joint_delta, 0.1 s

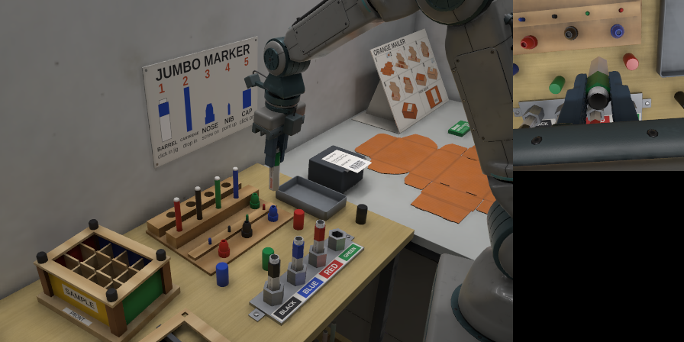R joints -6 21 -29 107 13 50 -11, 527 -144 191, 10 -3 -99, -30 -95 0, 20. Torso joints 512. Camera 204 667 652, 36 -79 -49, -91 -41 0

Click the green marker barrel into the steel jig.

R503447491606482444483480
